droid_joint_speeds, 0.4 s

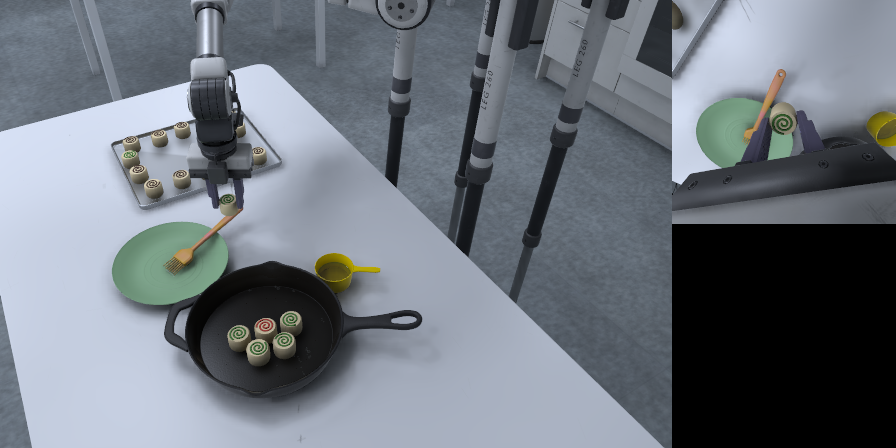R joints 47 97 -105 115 -90 73 7, 675 62 857, 0 0 -100, -86 51 0, 36. Torso joints 667. Base. Camera 921 905 1590, -37 -63 -68, -87 50 0

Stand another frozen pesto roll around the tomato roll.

[-0.74, -0.07, 0.05, -0.36, 0.04, 0.08, 0.18, 0.68, 0.000, 0.000, 0.000, 0.000]
